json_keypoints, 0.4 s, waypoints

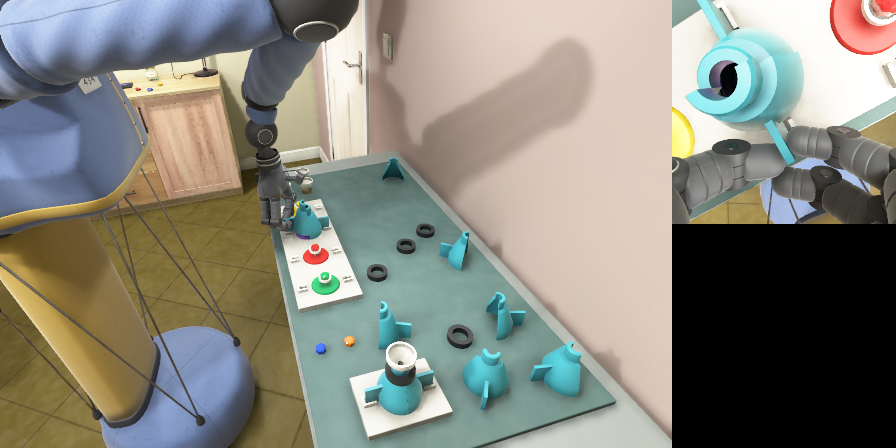R 512 -70 68, 7 -2 -100, -47 -88 -1, 0, tips 0 -10 159, 15 11 160, -15 2 157. Base. Camera 551 -953 668, 9 81 -58, 99 -16 -6
{"arm": {"points": [502.6, -67.2, 187.9, 516.2, -61.1, 68.4, 506.8, -78.8, 68.1], "thumb": [0.0, -10.2, 158.6], "index": [15.2, 10.9, 160.5], "middle": [-15.2, 2.5, 157.0]}, "base": [0.0, 0.0, 0.000]}

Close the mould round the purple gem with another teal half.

{"arm": {"points": [505.5, -66.4, 174.7, 516.7, -60.7, 54.9, 507.5, -78.4, 54.9], "thumb": [0.0, -2.4, 152.6], "index": [15.2, -0.7, 153.9], "middle": [-15.2, 0.3, 155.8]}, "base": [0.0, -0.1, 0.000]}
